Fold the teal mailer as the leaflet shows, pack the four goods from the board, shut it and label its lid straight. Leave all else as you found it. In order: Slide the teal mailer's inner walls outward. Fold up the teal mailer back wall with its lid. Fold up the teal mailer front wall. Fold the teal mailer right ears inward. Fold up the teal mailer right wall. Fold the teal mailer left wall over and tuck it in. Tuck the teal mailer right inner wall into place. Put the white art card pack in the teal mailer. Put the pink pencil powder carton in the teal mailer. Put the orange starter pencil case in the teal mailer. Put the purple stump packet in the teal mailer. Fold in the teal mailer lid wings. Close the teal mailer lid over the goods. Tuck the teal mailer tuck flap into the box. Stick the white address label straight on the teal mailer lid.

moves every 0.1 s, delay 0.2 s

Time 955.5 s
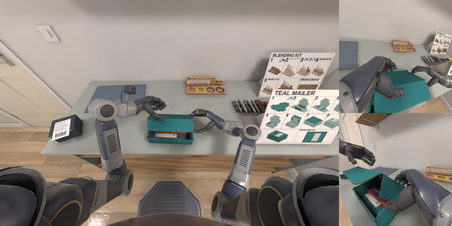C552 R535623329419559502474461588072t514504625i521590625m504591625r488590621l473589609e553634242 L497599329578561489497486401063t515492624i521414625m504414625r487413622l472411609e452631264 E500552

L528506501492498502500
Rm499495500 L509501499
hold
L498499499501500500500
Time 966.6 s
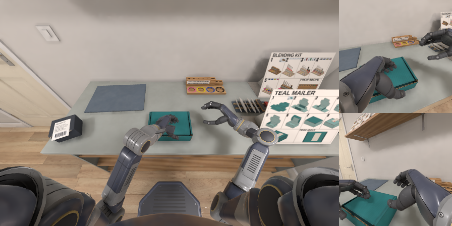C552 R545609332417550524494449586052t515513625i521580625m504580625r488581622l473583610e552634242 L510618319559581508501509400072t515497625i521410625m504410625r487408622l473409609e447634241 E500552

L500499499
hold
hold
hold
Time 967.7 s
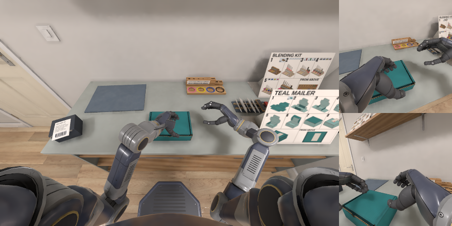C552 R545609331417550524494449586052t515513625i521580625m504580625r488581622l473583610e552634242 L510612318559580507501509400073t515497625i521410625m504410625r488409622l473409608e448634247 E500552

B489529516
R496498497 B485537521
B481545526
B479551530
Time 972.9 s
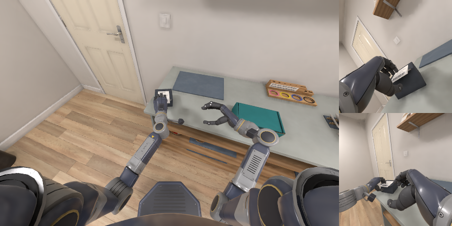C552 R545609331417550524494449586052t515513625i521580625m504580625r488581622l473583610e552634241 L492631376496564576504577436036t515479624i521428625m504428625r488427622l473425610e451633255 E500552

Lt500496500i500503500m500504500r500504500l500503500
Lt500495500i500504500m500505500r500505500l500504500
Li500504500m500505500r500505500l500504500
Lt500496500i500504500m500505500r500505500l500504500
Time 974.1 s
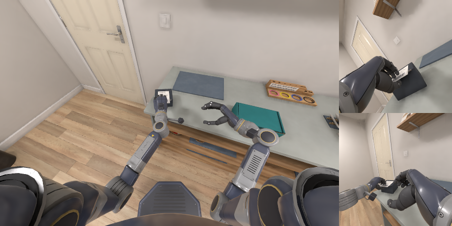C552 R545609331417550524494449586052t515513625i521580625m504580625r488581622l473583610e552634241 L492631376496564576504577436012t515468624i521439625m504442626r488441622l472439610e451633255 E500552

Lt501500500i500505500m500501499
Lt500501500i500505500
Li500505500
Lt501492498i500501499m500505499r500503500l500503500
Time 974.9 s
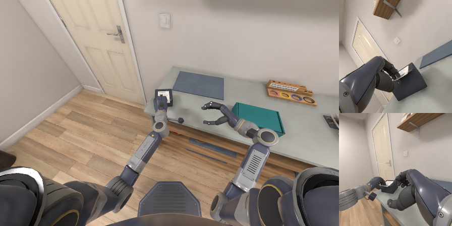C552 R545609331417550524494449586052t515513625i521580625m504580625r488581622l473583610e552634242 L492630376496564577504577436004t515465624i521446625m504446626r487449623l472449610e451633255 E500552

L501490482i500504499r501506497l500501500
L501482475t500494498i499505498m501506497
L501475474502500500500t500492498i499506498r500501499
L501471475504500500500t500492497
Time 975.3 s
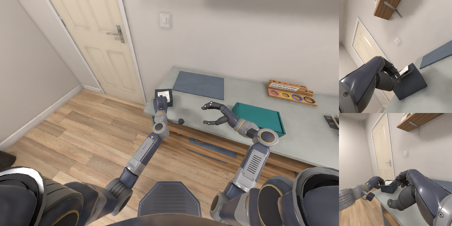C552 R545609331417550524494449586052t515513625i521580625m504580625r488581622l473583610e552634241 L493628372496564577504577436000t515461624i521446625m504449625r488451622l472450610e451633252 E500552

L501468474505500500500t500491497
L501465474506500501500t500490497i500506498
L501463476507500501500
L501464480507500500500m500504499
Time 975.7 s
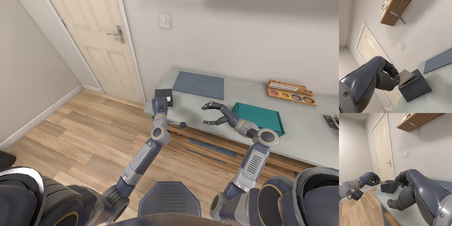C552 R545609331417550524494449586052t515513625i521580625m504580625r488581622l473583610e552634241 L493614359496559580503580441000t515460623i521448625m505450625r488452621l472450610e448634246 E500552

L500478488t500490496i499507497l500501500
L500493496502500500500m500505498
hold
hold
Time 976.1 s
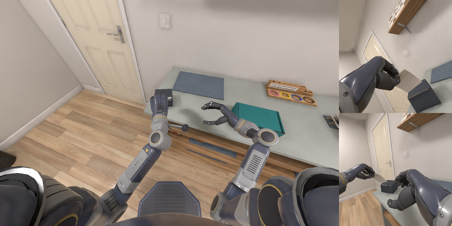C552 R545608331417550524494449586052t515513625i521580625m504580625r488581622l473583610e552634242 L494602353496553584503585447000t515460624i521448625m504450625r488452621l472451610e448634245 E500552

L499499499
B501495497
B503486492
B505476487
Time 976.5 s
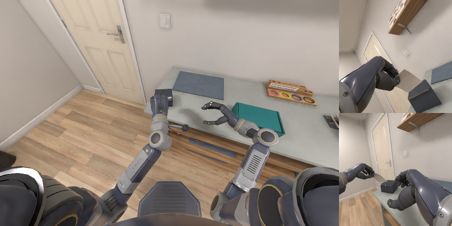C552 R545609331417550524494449586052t515513625i521580625m504580625r488581622l473583610e552634242 L494602353496553585503585447000t515460624i520448624m504450625r488452621l472451610e448634244 E500552

B507466482
B508458477
B509450473
B510445469
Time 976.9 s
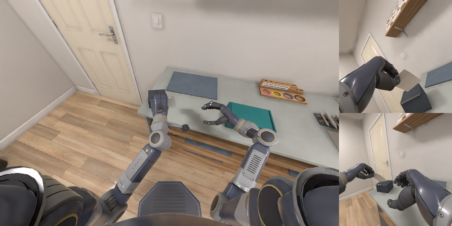C552 R545608331417551524494449586052t515513625i521580625m504580625r488581622l473583610e556634242 L494602353496553585503585447000t515460624i520448624m504450625r488452621l472451610e452634246 E500552

B511440467
Lt499489496i500506498m500505497 B512437465
B512435464
B512435464
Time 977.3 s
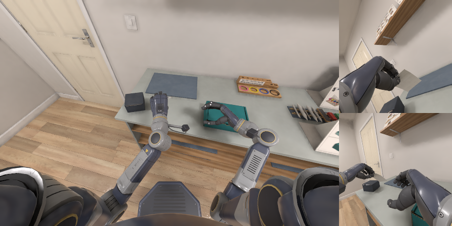C552 R545608331417551524494449586052t515513625i521580625m504580625r488581622l473583610e556634242 L494602353496553585503585447000t515460624i520448624m504450625r488452621l472451610e452634246 E500552

B512436465
B511440467
B510445469
B509450472
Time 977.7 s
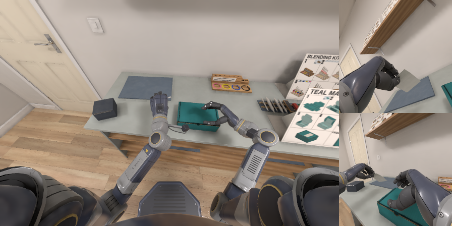C552 R545609331417550524494449586052t515513625i521580625m504580625r488581622l473583610e555634241 L494602353496553585503585447000t515460623i521448625m504450625r488452621l472451610e451634245 E500552

B509457476
B507466481
B505476486
B503485492
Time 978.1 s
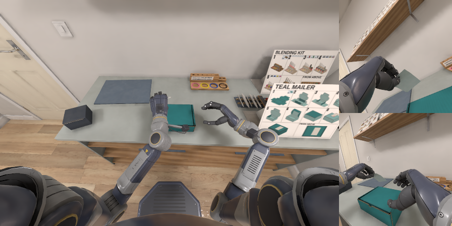C552 R544609331417550524494449586052t515513625i521580625m504580625r488581622l473583610e553634241 L493602353495553585503585447000t515460623i521448625m504450625r488452621l472451610e448634245 E500552

hold
hold
Lt498490497
hold
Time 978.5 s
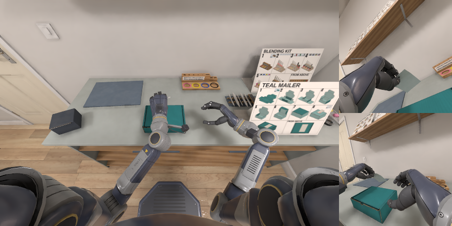C552 R544609331417550524494449586052t515513625i521580625m504580625r488581622l473583610e551634241 L493602353495553585503585447000t515460623i521448625m504450625r488452621l472451610e447634244 E500552

hold
hold
hold
hold
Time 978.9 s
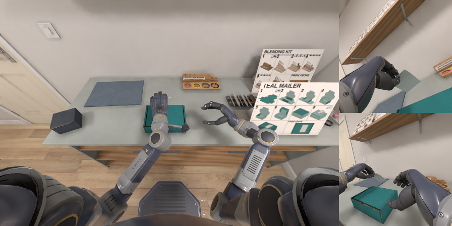C552 R545609331417550524494449586052t515513625i521580625m504580625r488581622l473583610e552634242 L494602353496553585503585447000t514460624i521448625m504450625r488452621l472451610e448634244 E500552

R498500502500499499500t500501500i500499500m500499500r500499500l500501500 L500500498
R492501517502496494500t500503500r500495500l500495500 L505505492500502504500
R486503532504492488500t501508500i500496500m500498500r500493500l500493500 L511510485499505508500
R483504539504490486500t500505500i500495500m500495500r500495500l500495500 L513511482499506510500
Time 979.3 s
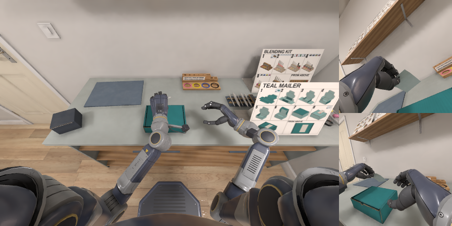C552 R545609332417551524493449586051t515513625i521580625m504580625r488581622l473584610e553634242 L494602353496553585503585447000t514460624i521448625m504450625r488452621l472451610e448634245 E500552

R480504539504490485500t500507500i500492500m500491500r500495500l500494500 L512511483500505509500
R474505534504490485500i500495500m500490500r500495500l500497500 L507514489500503505500
R469506528504490485500t500507500i500492500m500492500r500491500l500494500 L502517495
R463508518504490485500t500504500i500495500m500495500r500495500l500491500 L500516498
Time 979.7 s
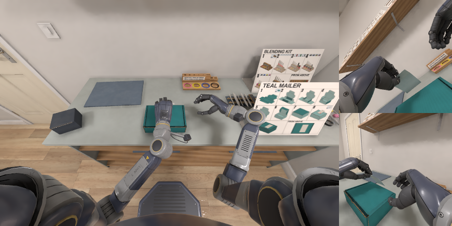C552 R538611347426565516472448581039t515520625i521574625m504574625r488574622l473576610e558632259 L499607346495553585488584447000t514460624i521448625m504450625r488452621l472451610e445634239 E500552

R458509510505490486500t500508500i500492500m500495500r500492500l500489500 L499514498
R456510504505490486500t500505500i500495500m500495500l500495500 L499513493
R456510502504490485500t500505500i500495500m500495500r500495500l500494499 L499515487
R456510502504490486500t500505500i500495500m500495500r500495500l500494500 L500519485
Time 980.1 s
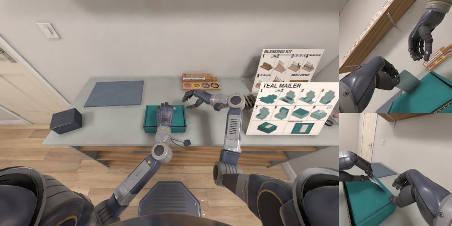C552 R521616357442581508445453570021t515529625i521565625m504565625r488564622l473565610e558627272 L500615345495553585486584447000t514460624i521448625m504450625r488452621l472451610e443633234 E500552

R458511502504490487500t500505500i500495500m500495500r500495500 L500522486
R469518500503494492500t500505500i500495500m500495500r500495500l500495500 L500521489
R481524498t500506500i500494500m500494500r500495500l500494500 L500518492
R492524496t500506500i500494500m500494500r500495500 L500510495
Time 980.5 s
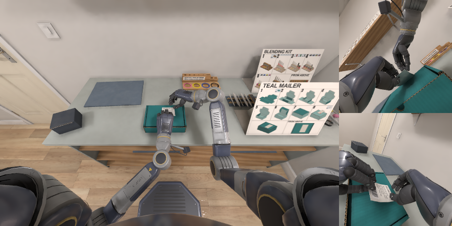C552 R505621358457590505429462559010t515534625i521559626m504559626r488559622l473559610e556625277 L500622340495553585486584447000t514460624i521448625m504450625r488452621l472451610e441632230 E500552

R498518495t500506500i500494500m500495500r500495500 L500503498
R500510492t500503499i500497499m500498499
R500508488t500506498i499493498m500497499
R499508485t501510496i499490496m500494498
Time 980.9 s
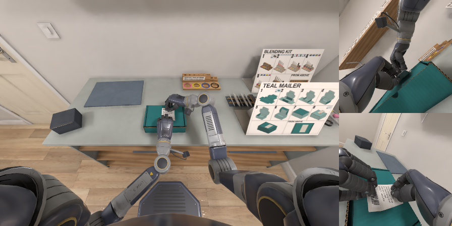C552 R500629357458591506427463557000t516543624i521554626m504552626r488552622l473553610e555627274 L499627338495553585486584447000t514460624i521448625m504450625r488452621l472451610e439632228 E500552

R499509484t502515494i499489495m501493497
R500509483t503513495i499491496m501494498
R500509484t503510496i499493497
R499509491t503509497
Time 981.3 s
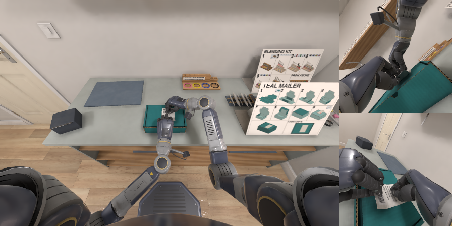C552 R500630353458591508428461557000t513545623i521550626m504552625r488552622l473553610e555629269 L500628338495553585486584447000t514460624i521448625m504450625r488452621l472451610e440632228 E500552

R499509497t503510497
R499509499m500495498
Rt503508497i499494497
R499509498498500499500t503507498i499495498m500496499
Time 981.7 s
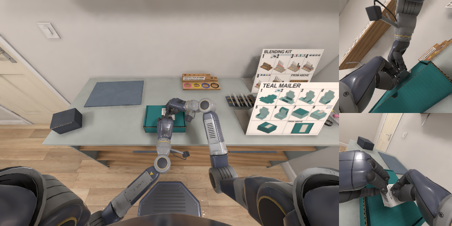C552 R500630351458590508427461557000t513545623i521550625m504552626r488552622l473553610e555629268 L499628338495553585486584447000t514460624i521448625m504450625r488452621l472451610e439632229 E500552

hold
Rt503508497m500496498 Lt498492497i500505498m501504498
Lt499497499i500502499m500501499
L500499499t500501500i500499500m500499500r500499500l500499500
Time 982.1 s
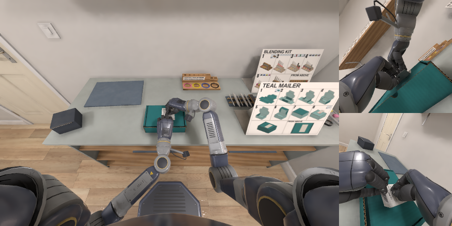C552 R500630351458591508427462557000t513545624i521550626m504551626r488551622l473553610e555629268 L500627338495553585486584447000t514460624i521448625m504450625r488452621l472451610e440632229 E500552

Rt503510496i499493497 Lt500502500i500498500m500498500r500497500l500497500
L500499499t500503500i500496500m500496500r500496500l500496500
Rt503511496m501495498 Lt500504500i500495500m500495500r500495500l500495500
Rt503512496 Lt500506500i500494501m500492501r500491500l500491500
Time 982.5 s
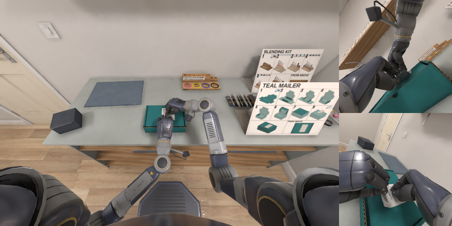C552 R500630351458591508427462557000t513545623i521550626m503551625r488551622l473553610e555629268 L500627338495553585486584447000t514462624i521447625m504449625r488451621l472450610e440632229 E500552

Lt500506500r500491501
Li500497500m500495500r500493501l500492500
R500509498t503511496
Rt503510496 Li500499500
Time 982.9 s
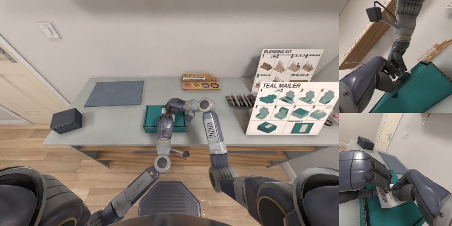C552 R500630351459591508427462557000t513545623i521550626m504551625r488551622l473553610e555629268 L500627338495553585486584447013t515469625i521441625m504441626r488442621l472441610e440632229 E500552

Lt500500499
hold
Rt503512496 L500500498
L500500496
L500500495t499499500
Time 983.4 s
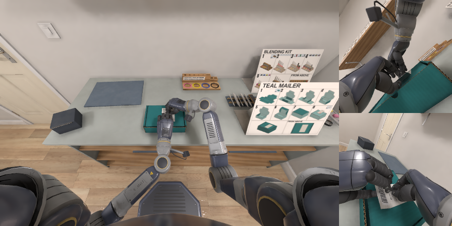C552 R500630351459591508427462557000t513545623i521550625m504551625r488551622l473553610e555629268 L500627338495553585486584447016t515470624i521439625m504439625r488439621l472437610e440632229 E500552

Rt503510496 L500499494t499499501
Ri499494498m500496499 L501499493
L501499493
Rt503511496i499493497 L500499491
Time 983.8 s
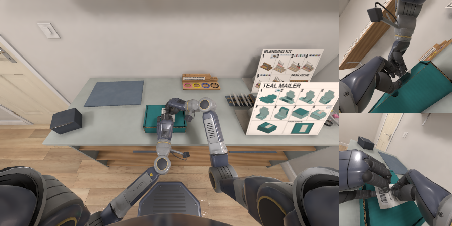C552 R500630350459591508427462557000t513545624i521550626m504551625r488551622l473553610e555629268 L499627337495553585487584447015t516469624i521439625m504439625r488439621l472437610e439632228 E500552

L500499490
L501499489
Ri500493497 L500499491t500499500
L500499489
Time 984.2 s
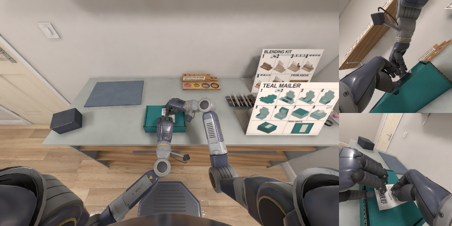C552 R500630351459591508427462557000t513545623i520550625m504551625r488550622l473553610e555630268 L500627334495553585486584447014t515469625i521439625m504439625r488439621l472437610e438631227 E500552

L500498486
Rt503509497i499495498 L500498490
Rt503508497
Rt503509497
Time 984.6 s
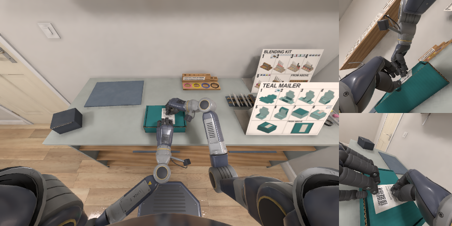C552 R500630351459591508427462557000t513545624i521550625m504551625r488550622l473553610e555629268 L500626329495553585486584447013t515468625i521439625m504439625r488439621l472437610e436630224 E500552

Rt503511496i499494497
hold
hold
hold
L500501501
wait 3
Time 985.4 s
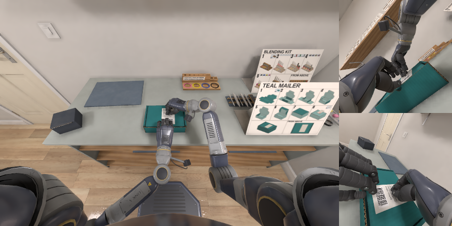C552 R500630351459591508427462557000t513544623i520550625m504551625r488550622l473553610e555629268 L500627329495553585486584447013t515468625i521439625m504439625r488439621l472437610e436630224 E500552

R500502496 L490489491494502499500t500503500i500497500m500497500r500497500l500497500
R500496492 L478478484488503498500t500504500i500496500m500496500r500496500l500496500
R500495483t504510497i500494498 L471473486487503497500t500505500i500495500m500495500r500495500l500495500
R500495477t503509497i500495498 L469473492487503496500
R500497475t503508497i500496498m501497498 L469475497488503496500t500505500i500495500m500495500r500495500l500495500
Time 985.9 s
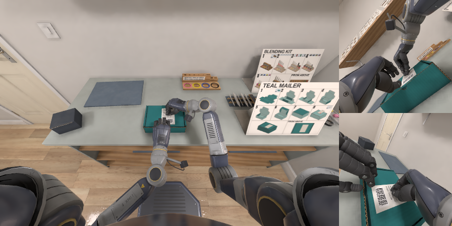C552 R500629349459591506427463557000t512544624i520550625m504551626r488551622l473553610e555630267 L495622325498560580486579440018t515470625i521437625m504437625r488436621l472434610e434628217 E500552

R501499477t503507498 L469477502488503497500t500501500i500498500m500499500r500498500l500498500e502502504
R501505481 L469478505488503497500t500506500i500494500m500495500r500494500l500494500e504508517
R500513486t503509497 L471478504488504497500i500496500e513512525
R500512496t503509497 L480484501491503498500
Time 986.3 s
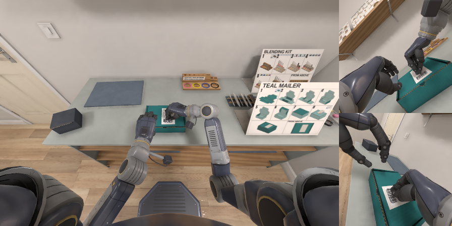C552 R500628339459591506427463558000t513543624i521550625m504551625r488551622l473553610e555632260 L481612324504574567488567427028t515474625i521432625m504432625r488431622l472429610e434626213 E500552

R500508506t503509497m500497499 L493492499496502499500
R500507514t503510497i499495498
R500507519
R500507520t503509497
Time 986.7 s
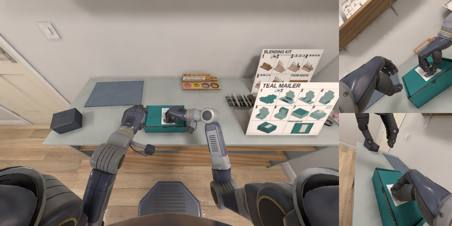C552 R500630338459591507427462557000t513544624i521550625m504551625r488551622l473553610e555633257 L473606325510582557486558419036t515479625i521428625m504428625r488427622l472425610e438630222 E500552

R501507520
R501507520
R501507520
R500497516
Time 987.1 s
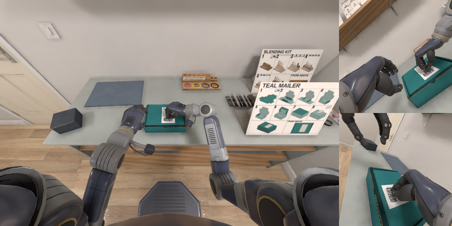C552 R500630345459591507427462557000t513544624i521550625m504550625r488550621l473553610e555631264 L473606325510582557486558419036t515479625i521428625m504428625r488427622l472425610e439630222 E500552

R500481511i500497499
R510472500500502501500t503508497i501500500m500498499r500502500l500501500 L500500500
R526476485500505503500t503503499i500501500m500500499l500502500
R536482477499507504500t502492500i500507500m500508500r500508500l499508500
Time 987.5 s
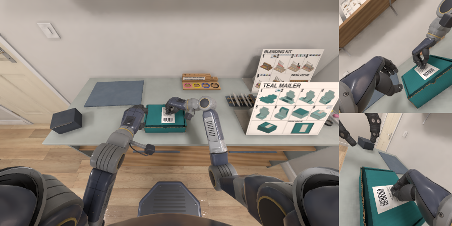C552 R500627351459591506427463558000t513544624i521550625m504551626r488550622l473553610e555628270 L473606325510582556486557419036t515479625i521428625m504428625r488427622l472425610e439630221 E500552

R538484477499508504500t502487501i500512501m500508500r500508500l499512500
R539485480499508504500t501491501i500508500m500507500l500506500
R540486482499508504500t500491501i500509500m500508500r500506500l500505500
R540486483499508504500t500495500r500507500l500504500
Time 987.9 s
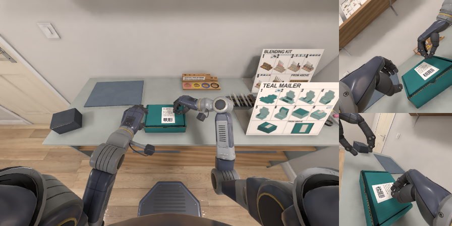C552 R513618344455589510435460565004t515538624i521556626m504557625r488557622l472561610e557631264 L473606325510582557486558419036t515479625i521428625m504428625r488427622l472425610e438630221 E500552

R541486483499507504500t500491500i500509499m500509500r500510500l500508500
R541486484499507504500t500495500i500505500m500505500r500506500l500505500
R541486484499508504500t500489500i500511500m500511500r500511500l500511500
R530490488499506503500t500487500i500512500m500512500r500512500l500512499
